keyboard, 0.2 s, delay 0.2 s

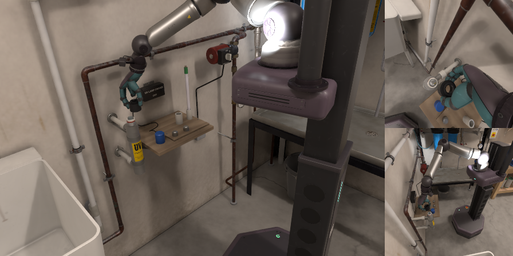R -263 467 1101, 21 95 -22, -87 28 41, 42, tips 15 18 124, 24 74 125, 6 75 125, -10 43 56, -22 41 51. Base. Camera 663, -3 47 88, 100 6 0

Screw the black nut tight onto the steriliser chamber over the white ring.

> a4 f2 s7 x15
